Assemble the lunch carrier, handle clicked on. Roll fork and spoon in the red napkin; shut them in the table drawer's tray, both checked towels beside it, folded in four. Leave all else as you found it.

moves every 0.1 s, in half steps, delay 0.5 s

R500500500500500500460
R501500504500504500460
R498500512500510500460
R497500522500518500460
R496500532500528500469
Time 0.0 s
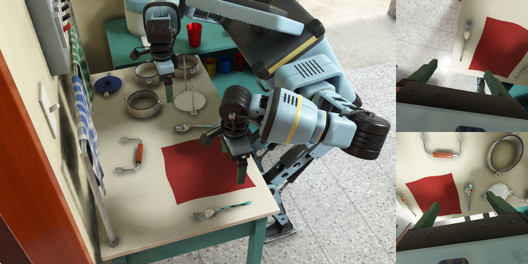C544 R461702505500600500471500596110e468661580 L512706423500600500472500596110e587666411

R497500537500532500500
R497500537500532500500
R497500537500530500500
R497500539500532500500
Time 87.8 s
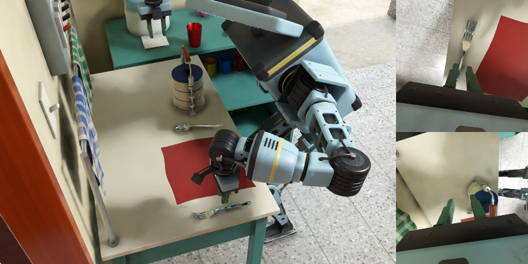C544 R450690573501600500596499529038e473657643 L506742423500600500470500596020e581691405

L500526500
hold
hold
L500500500
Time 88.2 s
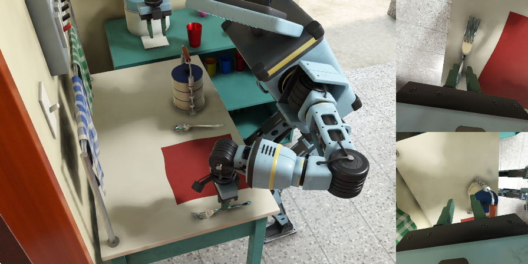C544 R450690573501600500596499529038e473657643 L506751423500600500470500596020e582693405

hold
L500500500500500500496
hold
hold
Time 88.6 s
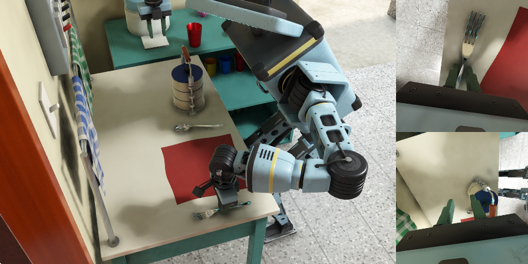C544 R450690573501600500596499529038e473657643 L507756423500600500470500596020e581694405

L500500500500500500496
hold
L500500500500500500497
hold
L500500500500500500497
hold
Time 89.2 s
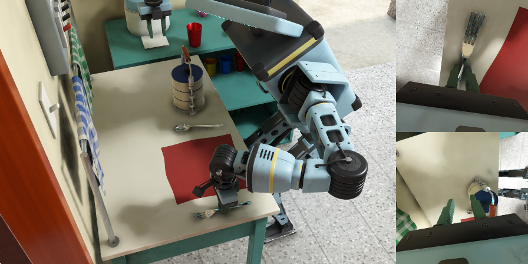C544 R450690573501600500596499529038e473657643 L507756423500600500470500596016e581694405

hold
hold
hold
hold
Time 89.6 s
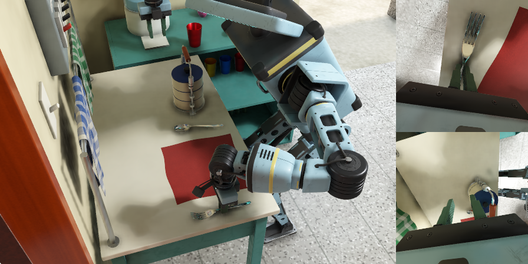C544 R450690573501600500596499529038e473657643 L507756423500600500470500596008e581694405

hold
L499484502
Re500500500 L498468508e498486501
L496460520
L494460532
L493476550
L490490566500502500500
L488498574
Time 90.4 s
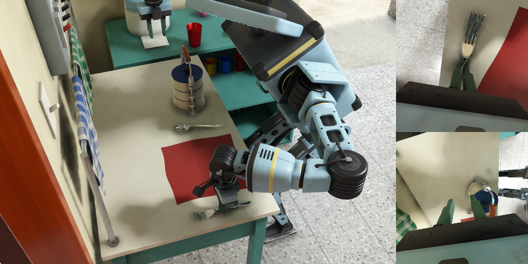C544 R450690573501600500596499529038e473657643 L507755424500600500470500596006e582694405

L488500574500502500500
L488500574
L488500574500502500500e446476506
L489500572e442470512
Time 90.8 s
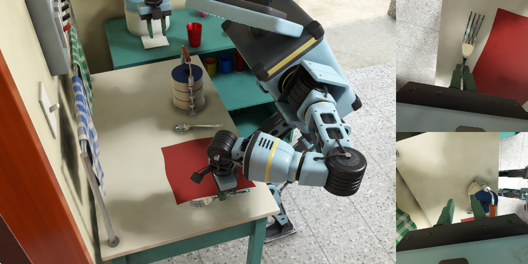C544 R450690573501600500596499529038e473657643 L506747429500600500470500595006e579691405

L489502570500502500500e442480512
L490514562e444490512
L490530547e453496511
L493538531
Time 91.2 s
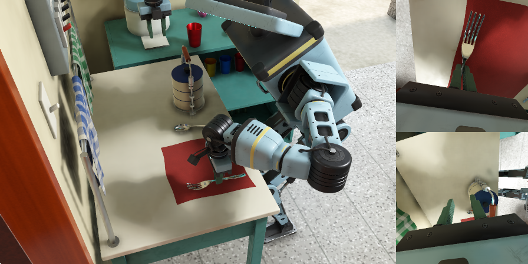C544 R450690573501600500596499529038e473657643 L503747445500600500472500596006e568688406

L495534515
L498520506
hold
hold
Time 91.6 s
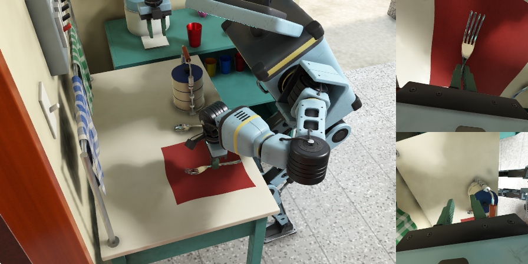C544 R450690573501600500596499529038e473657643 L501747460500600499473501596006e556683408

hold
hold
L500502500500502500515
hold
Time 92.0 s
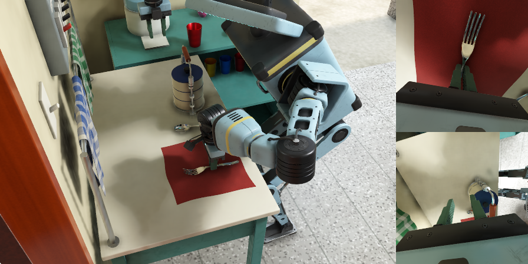C544 R450691573501600500596499529038e473657643 L500755466500600500473500596006e550684410

hold
hold
hold
hold
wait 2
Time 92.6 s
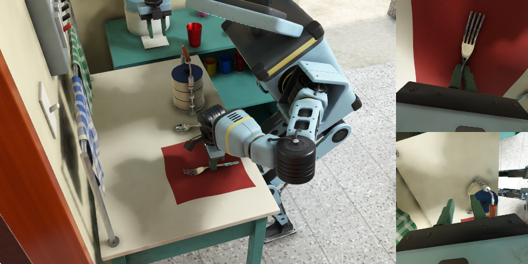C544 R450690573501600500596499529038e473657643 L500755466500600500474500597006e550684410

L500484500e502486501
L501466502
L498454512
L494454525
L487468548500504500500
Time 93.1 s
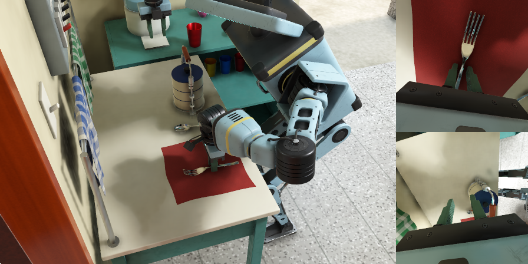C544 R450690573501600500596499529038e473657643 L500755466500600500474500597021e550684410

L486488567500506500500e436474533
L485498577500504500500
L482498578500504500500
L482498578502506501500
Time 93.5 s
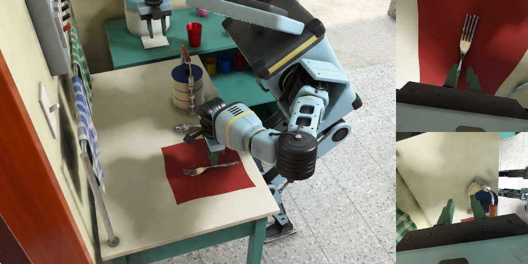C544 R450691573501600500596499529038e473656643 L500748468500600500474500597021e550681410

L482498578502506501500
L482498578500506500500e432484557
L482500578500506500500e435484562
L482500578e441488562
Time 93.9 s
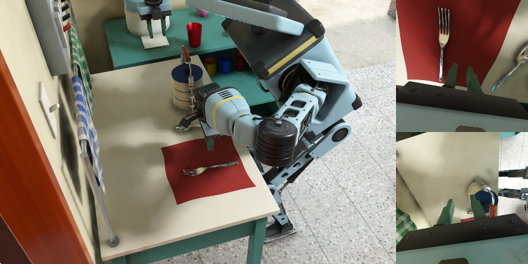C544 R450691573501600500596499529038e473656643 L497745483500600500477500597021e538676416

L484504574502504501500
L486524559
L490542541500502500500
L492548525
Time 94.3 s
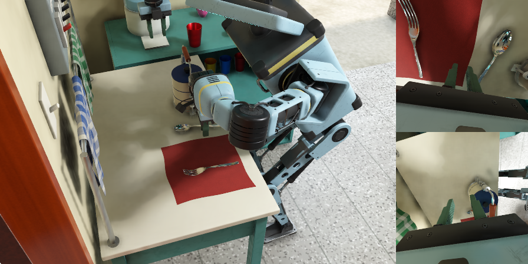C544 R450690573501600500596499529038e473656643 L493744500500600500482500598021e522673428

L496540513
L499522504
hold
hold
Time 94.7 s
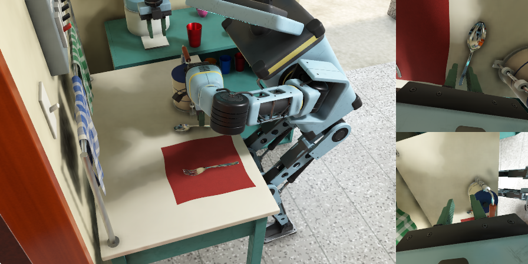C544 R450691573501600500596499529038e473656643 L490748514500600500484500599021e510673441

hold
L500502500
L500504500500500500496
hold
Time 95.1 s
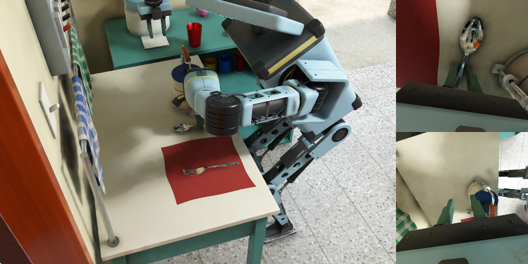C544 R450691573501600500596499529038e473656643 L489755517501600500484500599021e506677445

L500500500500500500496
L500500500500500500496
hold
L500500500500500500496
hold
